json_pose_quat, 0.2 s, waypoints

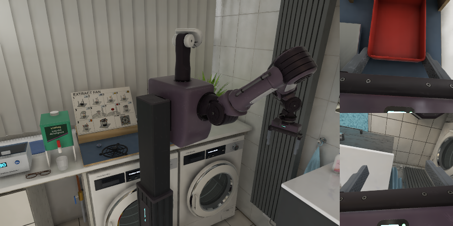R 366 -340 245, 0 0 -100, -9 100 0, 110. L 286 721 34, -60 11 -79, 18 98 0, 100. Base. Camera -582 -763 739, 56 75 -34, 80 -60 0
{"right": {"position": [0.366, -0.340, 0.245], "rotation": [0.002, 0.047, -0.999, -0.001], "gripper": 0.110}, "left": {"position": [0.286, 0.721, 0.034], "rotation": [0.323, -0.086, -0.942, -0.028], "gripper": 0.100}, "base": [0.000, 0.000, 0.000]}

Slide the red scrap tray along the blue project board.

{"right": {"position": [0.365, -0.340, 0.245], "rotation": [-0.001, 0.048, -0.999, 0.000]}, "left": {"position": [0.300, 0.718, 0.034], "rotation": [0.320, -0.087, -0.943, -0.028], "gripper": 0.098}}
